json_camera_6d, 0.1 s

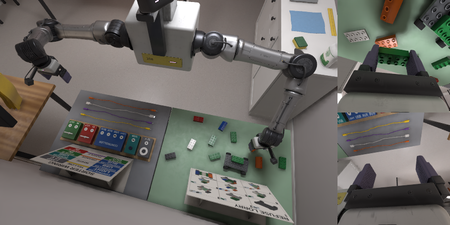R -526 -169 867, 7 42 90, -97 -18 16, 94. L 490 188 1007, 7 42 90, -100 9 3, 62. Camera 1110, -7 -42 -90
{"right": {"position": [-0.526, -0.169, 0.867], "rotation": [-0.233, 0.887, -0.400, -0.970, -0.184, 0.157], "gripper": 0.094}, "left": {"position": [0.490, 0.188, 1.007], "rotation": [0.070, 0.901, -0.429, -0.995, 0.093, 0.033], "gripper": 0.062}}

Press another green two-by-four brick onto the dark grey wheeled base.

{"right": {"position": [-0.526, -0.169, 0.867], "rotation": [-0.233, 0.886, -0.400, -0.970, -0.184, 0.158], "gripper": 0.094}, "left": {"position": [0.445, 0.221, 0.989], "rotation": [-0.072, 0.905, -0.419, -0.995, -0.036, 0.094], "gripper": 0.052}}
